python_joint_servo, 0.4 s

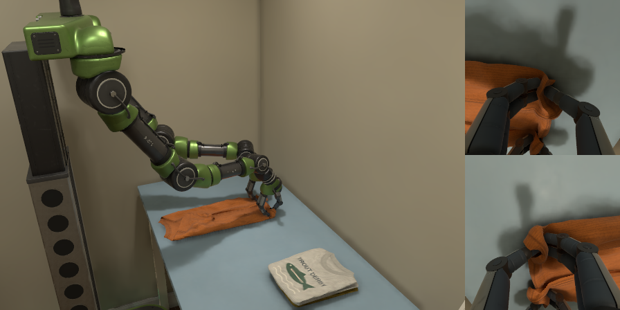R joints -17 27 58 -13 -51 -158, 654 -63 817, -8 0 -100, -100 0 8, 2, tips 0 -9 142, 12 10 143, -12 10 143. L joints -16 28 56 -12 -50 -159, 660 68 816, -8 0 -100, 100 0 -8, 3, tips 0 10 141, 12 -11 144, -12 -11 143. Torso joints 688. Base. Camera 45 -1369 1693, 31 87 -39, 94 -34 -3
right.servo_j([-0.296, 0.472, 1.013, -0.219, -0.894, -2.763])
right.gripper.move(0.002)
right.move_thumb(0.000, -0.009, 0.142)
right.move_index(0.012, 0.010, 0.143)
right.move_middle(-0.012, 0.010, 0.143)
left.servo_j([-0.284, 0.490, 0.982, -0.215, -0.881, -2.769])
left.gripper.move(0.003)
left.move_thumb(0.000, 0.010, 0.141)
left.move_index(0.012, -0.011, 0.144)
left.move_middle(-0.012, -0.011, 0.143)
torso.move(0.688)
base.move(0.000, 0.000, 0.000)

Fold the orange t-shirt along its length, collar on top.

right.servo_j([-0.298, 0.456, 1.033, -0.219, -0.901, -2.762])
right.gripper.move(0.005)
right.move_thumb(0.000, -0.007, 0.142)
right.move_index(0.012, 0.010, 0.144)
right.move_middle(-0.012, 0.008, 0.144)
left.servo_j([-0.285, 0.477, 0.995, -0.213, -0.884, -2.769])
left.gripper.move(0.000)
left.move_thumb(0.000, -0.001, 0.138)
left.move_index(0.012, -0.003, 0.141)
left.move_middle(-0.012, -0.003, 0.142)
